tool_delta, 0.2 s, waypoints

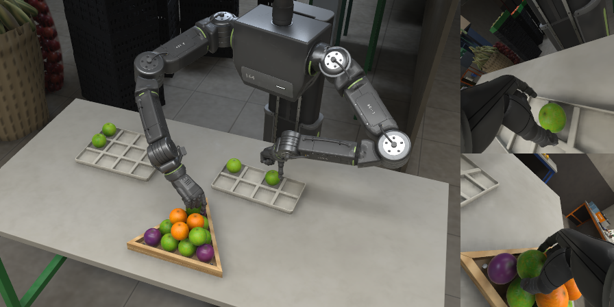R -95 1098 1073, 0 100 0, 82 0 -57, 31, tips 14 10 104, 13 69 106, 5 38 53, -8 36 47, -18 35 43. L 160 1117 1271, -1 100 0, 43 0 -90, 47, tips 13 1 105, 12 -80 105, 5 -37 62, -8 -33 55, -18 -33 50. Base. Camera 1191, 1 64 77, 100 -1 0

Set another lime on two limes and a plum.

R500498500500500500485t501512499i501488499m500499501r500500500l500500500 L500499500500500500501t499501500i500500500m500500500r500500500l500500500 B500501500
